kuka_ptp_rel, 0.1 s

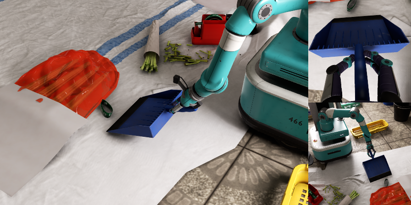R joints -62 78 84 -104 36 -128, 386 365 134, 60 2 -80, 2 -100 -2, 15, tips 0 -15 121, 10 15 122, -10 15 122. Torso joints 5. Camera -183 1380 1151, 41 -64 -65, -84 -55 1

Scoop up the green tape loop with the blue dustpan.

PTP_REL {A1 0.13, A2 -2.42, A3 0.05, A4 2.10, A5 -0.03, A6 -0.17}
GRIP(0.9)
